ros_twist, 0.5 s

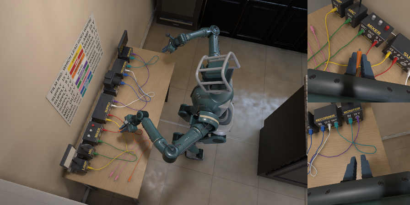R 443 -333 982, 61 -1 -79, -1 -100 0, 12. L 563 361 932, 61 37 -70, 52 -85 0, 12. Base. Camera 239 851 2429, 10 -44 -89, -97 -25 2

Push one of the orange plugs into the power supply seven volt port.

right_twist: {linear: {x: 0.000, y: 0.000, z: 0.000}, angular: {x: 0.00, y: 0.00, z: 0.00}}
right_gripper: {position: 0.012}
left_twist: {linear: {x: 0.066, y: -0.202, z: -0.064}, angular: {x: 0.00, y: -0.01, z: -0.65}}
left_gripper: {position: 0.000}
cmd_vel: {linear: {x: 0.000, y: 0.000}, angular: {z: 0.000}}
